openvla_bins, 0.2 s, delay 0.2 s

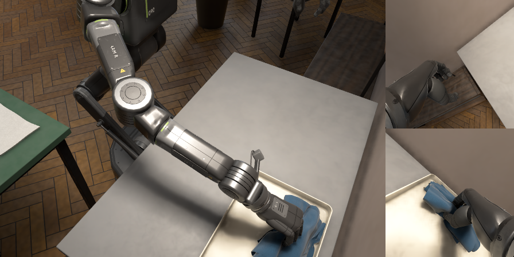R 237 257 765, 18 70 69, 91 15 -39, 0, tips 20 39 122, 16 56 126, 4 51 126, -13 47 122, -28 50 109. L 414 -424 1068, -1 66 75, -84 -41 34, 47, tips 15 -15 124, 21 -78 125, 4 -78 125, -13 -78 121, -28 -80 110. Base. Camera 767, 1 -66 -75

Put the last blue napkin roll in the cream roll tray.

128 127 127 128 128 128 0 128 128 128 128 128 128 128 128 128 128 128 128 128 128 128 128 128 128 128 128 128 127 128 128 128 128 128 128 128 128 128 128 128 128 128 128 128 128 128 128
